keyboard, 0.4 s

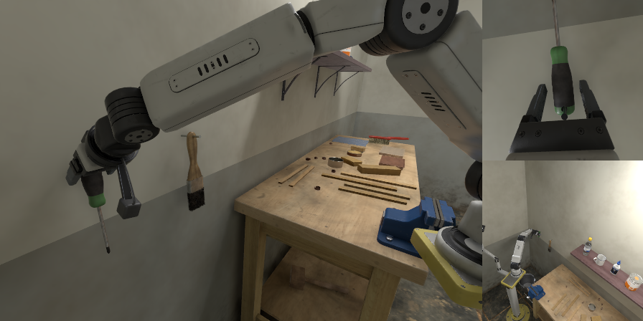R -261 161 382, -65 61 45, -57 0 -82, 52. Camera 440, 1 32 95, 100 -3 0

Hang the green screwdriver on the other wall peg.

> d17 s11
